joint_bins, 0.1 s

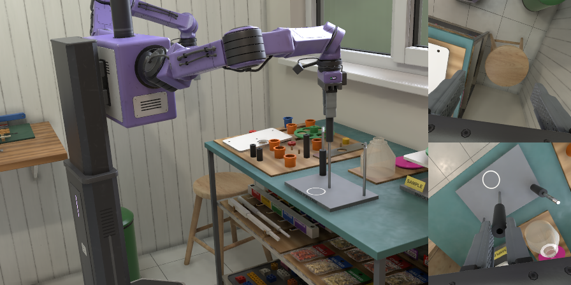R joints 146 73 33 98 -44 -103 79, 477 -449 252, 1 0 -100, 50 87 0, 21. L joints 162 50 11 111 -33 -81 48, 454 354 266, 0 0 -100, 0 100 0, 94. Torso joints 724. Base. Camera -528 -1541 634, 47 83 -30, 86 -51 -7

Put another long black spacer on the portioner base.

126 129 128 128 125 131 127 0 128 128 128 128 128 128 128 255 128 128 128 128
